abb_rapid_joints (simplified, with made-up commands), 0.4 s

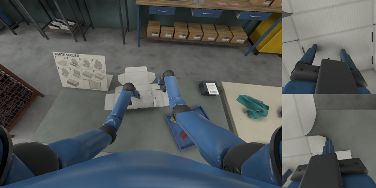R joints -3 34 51 3 -65 -3, 697 -178 37, 34 6 -94, 9 -100 -4, 0. L joints -17 18 73 0 -73 0, 591 59 18, 30 -9 -95, -29 -96 0, 80. Torso joints 729. Base. Head 0 58. Camera 96 -1 841, 53 0 -85, 0 -100 0
T_ROB_R: MoveAbsJ [-2.5,33.6,51.1,3.0,-64.9,-3.0], v10, fine, tool0;
T_ROB_R: g_MoveTo 0.0;
T_ROB_L: MoveAbsJ [-17.0,18.1,73.0,0.0,-72.8,0.3], v10, fine, tool0;
T_ROB_L: g_MoveTo 80.0;
Set_torso [729.3];
Set_base [0.0,0.0,0.0];
Set_head [0.0,58.1];

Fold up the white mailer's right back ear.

T_ROB_R: MoveAbsJ [-3.7,35.3,44.4,0.6,-60.1,-1.7], v80, fine, tool0;
T_ROB_L: MoveAbsJ [-16.9,18.2,70.5,0.1,-71.8,-0.3], v30, fine, tool0;
T_ROB_L: g_MoveTo 80.2;
Set_torso [728.5];
